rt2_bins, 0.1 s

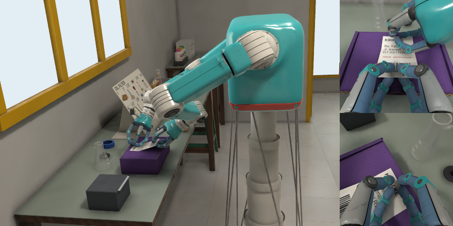R 528 48 85, 34 60 -72, 36 -79 -49, 13, tips 0 -13 123, 14 0 123, 0 13 123, -14 0 123. L 431 52 93, 81 0 -58, 42 -70 58, 13, tips 0 12 123, 12 0 123, 0 -15 122, -14 0 124. Base. Camera 57 1446 685, 20 -93 -31, -98 -19 -8

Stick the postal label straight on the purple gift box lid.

0 128 128 128 128 128 128 202 128 128 128 128 128 128 128 128 128 128 128 128 123 128 128 128 128 128 231 128 128 128 128 128 128 128 128 128 128 128 128 128 128 128
